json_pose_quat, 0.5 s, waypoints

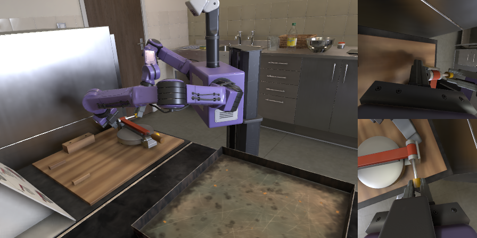R 430 8 70, 42 24 -88, 50 -87 0, 18. L 544 59 49, -19 -59 -78, -74 -43 51, 0. Base. Camera 422 1120 489, -15 -91 -39, -98 19 -6
{"right": {"position": [0.430, 0.008, 0.070], "rotation": [0.063, -0.936, -0.250, -0.240], "gripper": 0.018}, "left": {"position": [0.544, 0.059, 0.049], "rotation": [0.327, 0.845, -0.420, 0.048], "gripper": 0.000}, "base": [0.000, 0.000, 0.000]}

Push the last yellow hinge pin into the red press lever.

{"right": {"position": [0.461, 0.026, 0.071], "rotation": [0.064, -0.934, -0.250, -0.246], "gripper": 0.000}, "left": {"position": [0.538, 0.054, 0.049], "rotation": [0.333, 0.843, -0.420, 0.043]}}
